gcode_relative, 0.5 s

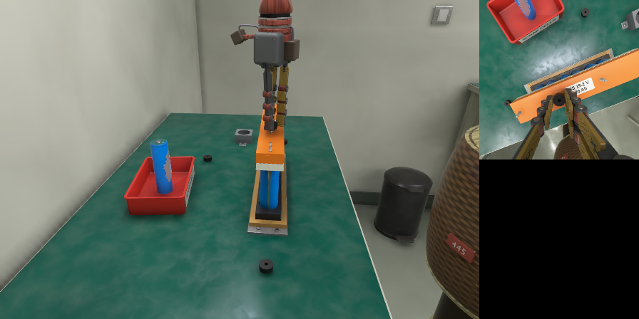R 512 -254 206, -1 -1 -100, -64 -77 1, 23. Base. Camera 725 379 444, -19 -87 -45, -98 22 -1

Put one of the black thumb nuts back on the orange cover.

G91 G1 X-0.2 Y-0.4 Z-3.8 A-0.1 B-0.2 C-41.2 S14.0
